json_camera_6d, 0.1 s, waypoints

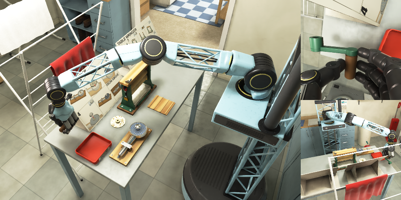R -450 131 1283, -12 65 75, 93 33 -14, 19, tips 0 -22 175, 30 21 178, 0 21 178, -30 20 178. Camera 1160, 0 -69 -73
{"arm": {"position": [-0.450, 0.131, 1.283], "rotation": [0.342, -0.681, 0.648, 0.932, 0.331, -0.144], "gripper": 0.019, "thumb": [0.000, -0.022, 0.175], "index": [0.030, 0.021, 0.178], "middle": [0.000, 0.021, 0.178], "ring": [-0.030, 0.020, 0.178]}}

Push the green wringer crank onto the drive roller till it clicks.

{"arm": {"position": [-0.450, 0.093, 1.243], "rotation": [0.341, -0.682, 0.647, 0.933, 0.330, -0.144], "gripper": 0.004, "thumb": [0.000, 0.005, 0.163], "index": [0.030, 0.006, 0.173], "middle": [0.000, 0.005, 0.172], "ring": [-0.030, 0.005, 0.172]}}
